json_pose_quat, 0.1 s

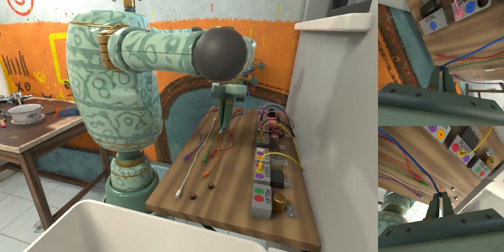R 349 -247 164, -10 -19 -98, 41 -90 13, 10. L 574 232 162, 13 30 -95, -82 -50 -27, 9. Base. Camera 169 -867 433, 10 91 -40, 99 -11 0
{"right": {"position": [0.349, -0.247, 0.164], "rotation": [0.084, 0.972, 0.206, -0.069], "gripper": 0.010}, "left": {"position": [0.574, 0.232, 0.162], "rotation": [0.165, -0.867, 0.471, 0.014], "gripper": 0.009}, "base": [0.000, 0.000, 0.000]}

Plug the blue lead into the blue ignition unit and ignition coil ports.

{"right": {"position": [0.405, -0.241, 0.179], "rotation": [0.063, 0.984, 0.160, 0.043], "gripper": 0.000}, "left": {"position": [0.622, 0.226, 0.176], "rotation": [0.115, -0.908, 0.394, -0.086], "gripper": 0.000}}
